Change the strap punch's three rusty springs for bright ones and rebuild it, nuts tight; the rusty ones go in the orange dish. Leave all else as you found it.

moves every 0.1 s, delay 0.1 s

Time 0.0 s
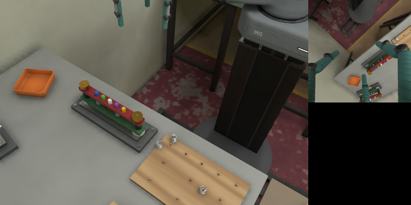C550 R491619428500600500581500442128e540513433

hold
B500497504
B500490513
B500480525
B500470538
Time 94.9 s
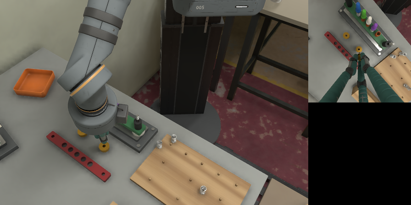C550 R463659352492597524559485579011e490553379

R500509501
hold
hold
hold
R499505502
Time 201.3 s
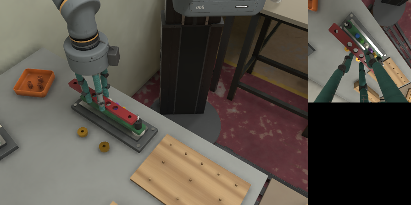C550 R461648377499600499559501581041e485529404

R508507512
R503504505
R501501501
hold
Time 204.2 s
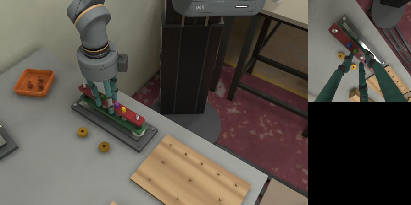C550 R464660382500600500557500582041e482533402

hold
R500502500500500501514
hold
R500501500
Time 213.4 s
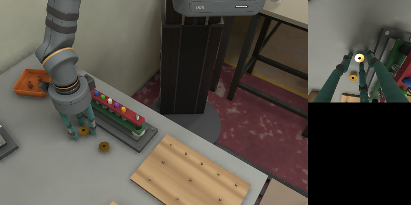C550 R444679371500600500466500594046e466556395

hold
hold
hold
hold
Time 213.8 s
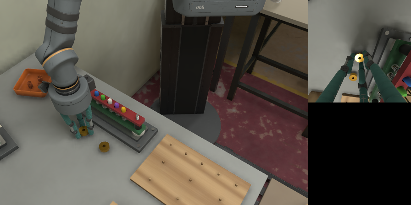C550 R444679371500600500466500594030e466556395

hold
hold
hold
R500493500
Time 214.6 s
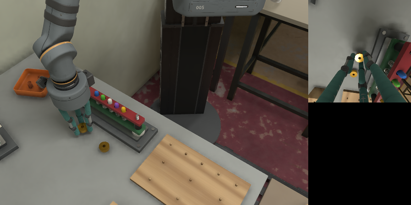C550 R444673371500600500466500594030e467551397

R501454510
R501458517500499499500
R500466524
R500478532501499499500
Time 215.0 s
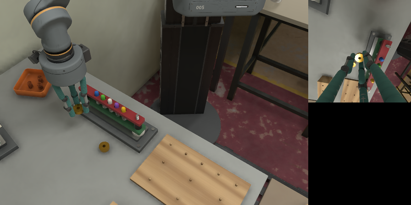C550 R444656374499600499465500594030e472537405

R500488537501499499500
R500495539
R500499537500499500500
R500503526
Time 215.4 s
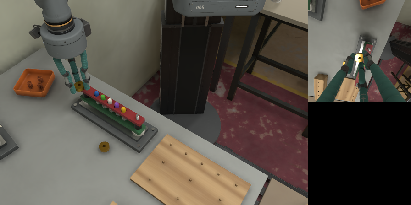C550 R444647391500600500464500593030e473529417

R500506515501499500500
R501505506
hold
hold
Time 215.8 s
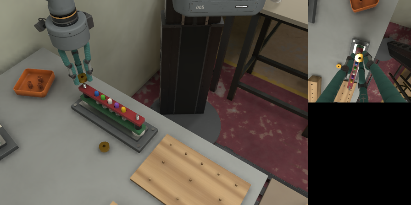C550 R444649399500600500463500593030e472528421

hold
hold
R499505500
R499510500
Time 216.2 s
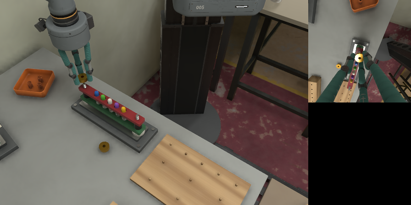C550 R444649399500600500463500593030e472528421

R500510500
R500508500
hold
hold
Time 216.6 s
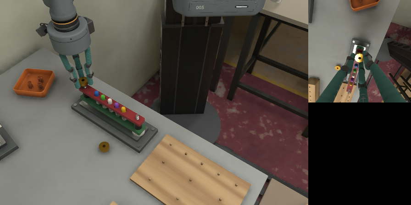C550 R444653399500600500462500593030e470530419

hold
hold
R500502500
R500504500
R500505500
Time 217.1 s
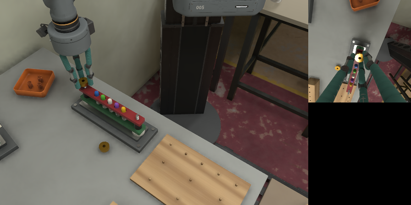C550 R444654399500600500462500593030e469530419

R500505500500502500500
R500503500500515500500
R500502501500530500500
R500502500500545500500
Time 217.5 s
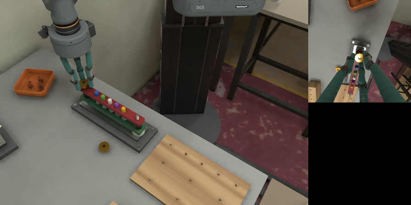C550 R444655399500600500471500596030e469531418

R500502500500555500500
R500502500500559500500
R500502500500560500500
R500502500500559500500
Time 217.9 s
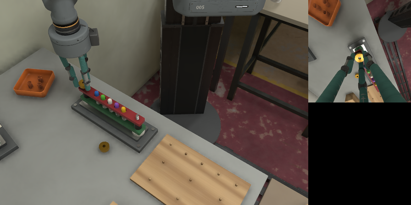C550 R444655399500600500545500589030e470531417

R500502500500560500500
R500502500500560500500
R500502500500560500500
R500502500500560500500
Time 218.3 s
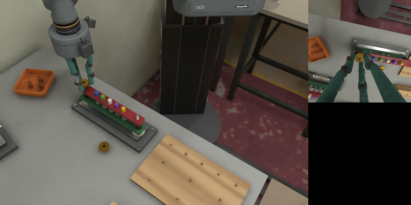C550 R444655399500600500598500520030e471531416

R500502500500559499500
R500502500500559499500
R500501500501560499500
R500501500501560499500
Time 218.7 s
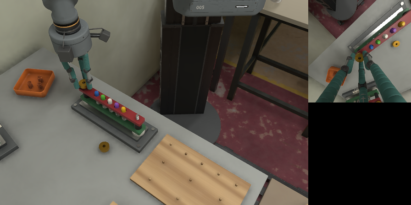C550 R444655399500600500578500437030e473532415

R500501500500560499500
R500501500500560499500
R500501500500560499500
R500501500500559499500
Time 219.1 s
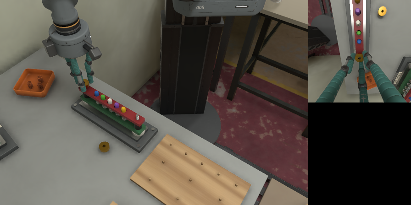C550 R444655399500600500498500400030e475533414

R500501500500559499500
R500501500500558499500
R500501500500559499500
R500501500500559499500
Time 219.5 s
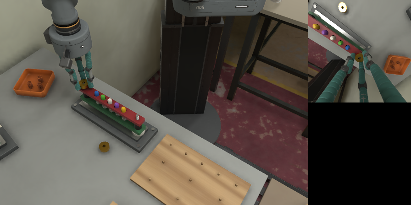C550 R444655399499600500421500439030e477535413

R500501500500559499500
R500501500500559499500
R500501500500559499500
R500501500500559499500
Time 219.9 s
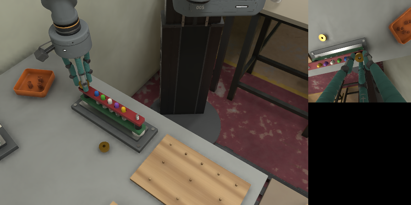C550 R444655399500600500403500524030e479536413

R500501500500557499500
R500501500500550500500
R500501500500538500500
R500501500500521499500
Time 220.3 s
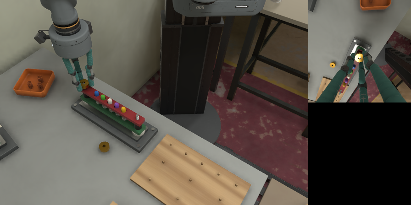C550 R444656399500600500452500588030e481538413

hold
R500501500500501500500
hold
hold
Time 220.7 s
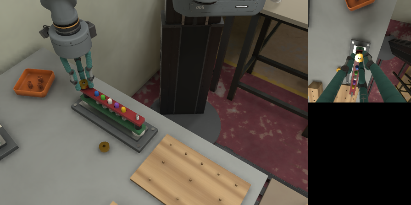C550 R444656399500600500470500595030e482538412

R500501500500499500510
hold
hold
hold
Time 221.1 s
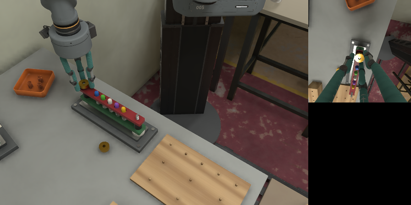C550 R444656399500600500470500595035e482538413

R500500500500498500500
R500500500500486500500
R500500500500472500500
R500500500499457500500
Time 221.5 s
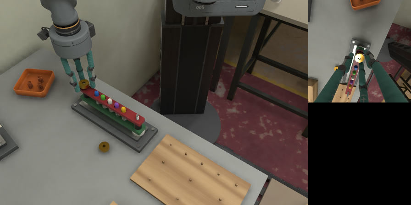C550 R444656399500600500456500590040e481538413

R500500500499446500500
R499499500500442500500
R500500500500441500500
R500500500500441500500
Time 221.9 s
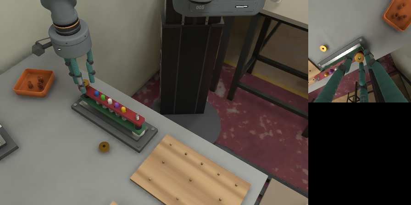C550 R444656399500600500405500530040e480537413

R500500500500441500500
R500500500499441500500
R500500500499442500500
R499500500500441500500
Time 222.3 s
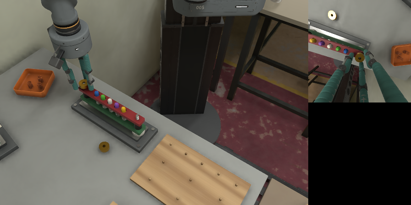C550 R444656399500600500416500445040e478535413

R500500500500440500500
R500500500500441500500
R500500501500442500500
R500500500500442499500
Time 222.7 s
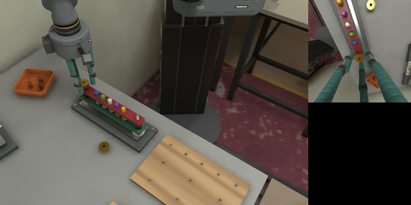C550 R444656399500600500491500400040e476534413

R500500500500441499500
R500500500499441500500
R500500500499440500500
R501500501500441500500
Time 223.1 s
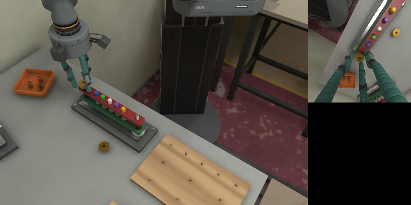C550 R444656399500600500572500431040e474533414

R500500500500441500500
R500500500500441499500
R500500500500441499500
R500500500499441500500
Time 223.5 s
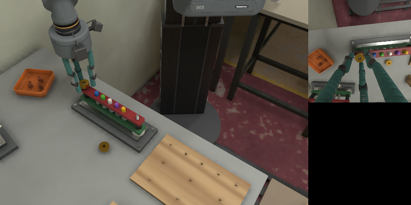C550 R444656399500600500600500503040e472532415

R500500500499441500500
R500500500500441500500
R499500500500441500500
R500500500500441500500
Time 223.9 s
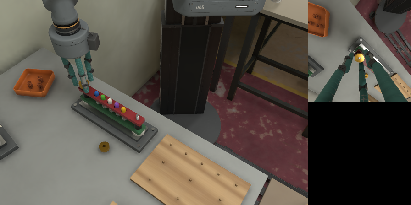C550 R444656399500600500551500586040e470532416

R500500500500443500500
R500500500499452500500
R500500500499463500481
R500500501500479500500
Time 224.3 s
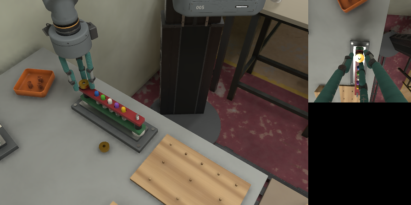C550 R444656399500600500482500598040e469531417

R500500500500491500500
hold
hold
hold
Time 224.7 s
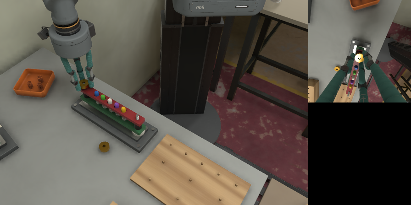C550 R444656399500600500463500593030e469531418

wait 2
R500500501
hold
R500499502
hold
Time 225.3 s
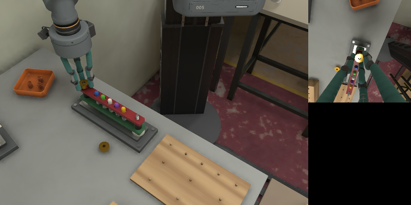C550 R444656399500600500463500593029e469531418

hold
R500500502500514500500
R500500502500531500500
R500500502500545499500
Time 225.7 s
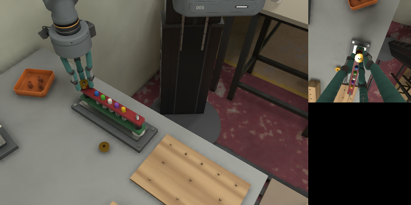C550 R444656399500600500471500596029e469531418

R500500501501555499500
R500500501501559500500
R500500501500560500500
R500500501500559499500
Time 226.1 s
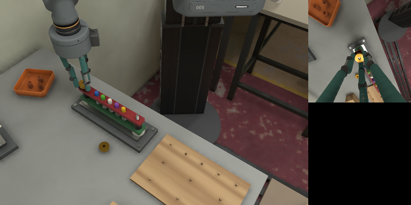C550 R444656399500600500536500593029e470531416

R500500501500559499500
R500500501500559499500
R500500501500559499500
R500500501500559499500
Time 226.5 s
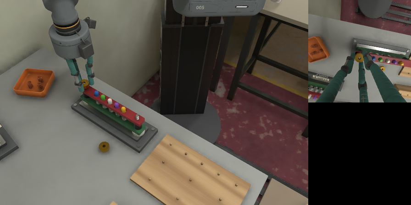C550 R444656399500600500598500520029e472532415

R500500501500559499500
R500500501500560499500
R500500501500559499500
R500500501500559499500
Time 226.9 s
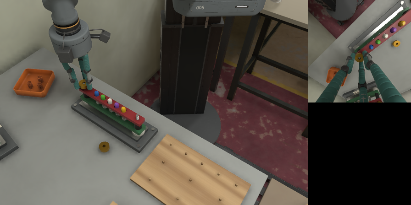C550 R444656399500600500577500436029e473533414

R500500501500560499500
R500500501500559499500
R500500501500559499500
R500500501500559499500
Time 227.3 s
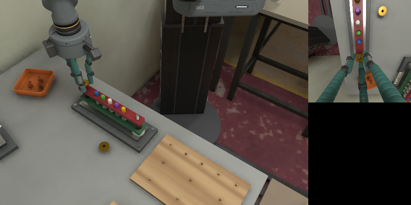C550 R444656399500600500498500400029e475534414

R500499501500559499500
R500499501500559499500
R500499501500559499500
R500499501500559499500
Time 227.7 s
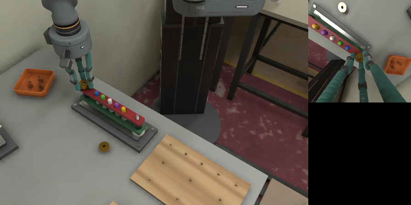C550 R444656399500600500420500439029e478535413

R500499501500559499500
R500499501500559499500
R500499501500559499500
R500499501500559499500
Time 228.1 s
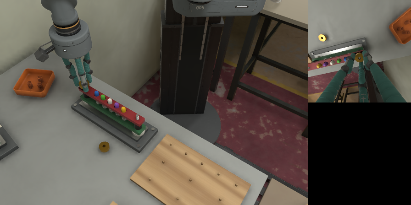C550 R444656399500600500403500524029e480537413

R500499501500557499500
R500499501500549499500
R500499501500538500500
R500499501500522500500
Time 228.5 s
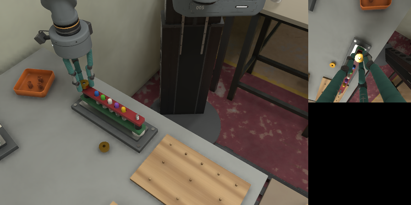C550 R444656399500600500452500588029e481538413

hold
hold
hold
R500499501500499499510
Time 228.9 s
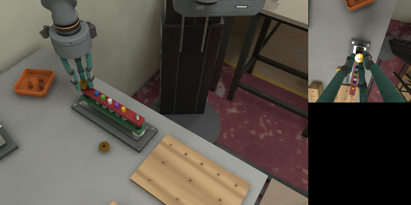C550 R444656399500600500470500595029e482538413

hold
hold
hold
R500501499500492500500
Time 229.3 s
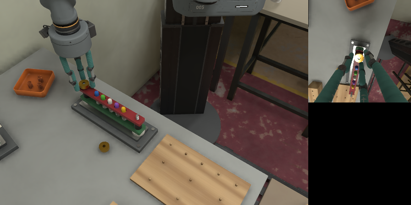C550 R444656399500600500470500595040e482538413

R500500499500479500500
R499500500500464500500
R499500500499451501500
R500500500499443500500
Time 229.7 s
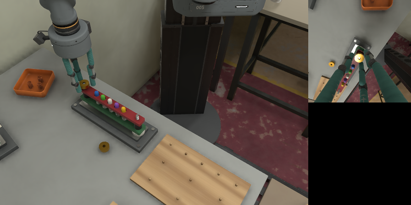C550 R444656399500600500443500582040e481538413

R501500500500442500500
R500500500500441500500
R500500500500441500500
R500500500499441500500
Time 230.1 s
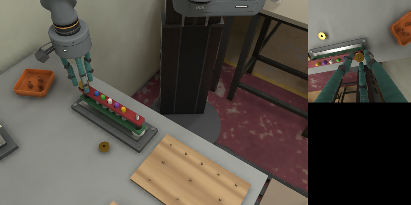C550 R444656399500600500400500498040e479537413

R500500500499441500500
R500500500499441500500
R500500500500441500500
R500500500500441500500
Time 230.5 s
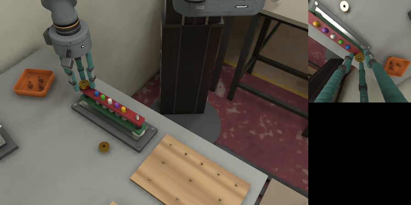C550 R444656399500600500431500427040e477535413

R500500500500440500500
R500500500499441500500
R500500500500441499500
R500500501500441500500
